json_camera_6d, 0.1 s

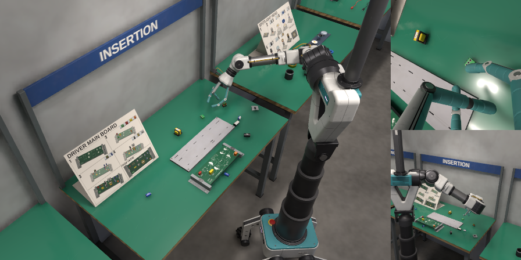R 81 -156 2118, -55 77 33, 60 8 80, 55, tips 0 53 154, 21 12 200, -21 12 200. Base. Camera 1513, 0 -70 -71
{"arm": {"position": [0.081, -0.156, 2.118], "rotation": [-0.583, -0.638, 0.503, 0.599, 0.081, 0.797], "gripper": 0.055, "thumb": [0.000, 0.053, 0.154], "index": [0.021, 0.012, 0.200], "middle": [-0.021, 0.012, 0.200]}, "base": [0.000, 0.000, 0.000]}

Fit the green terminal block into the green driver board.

{"arm": {"position": [0.067, -0.142, 2.144], "rotation": [-0.536, -0.601, 0.593, 0.651, 0.153, 0.743], "gripper": 0.055, "thumb": [0.000, 0.053, 0.154], "index": [0.021, 0.012, 0.199], "middle": [-0.021, 0.012, 0.200]}, "base": [0.000, 0.000, 0.000]}
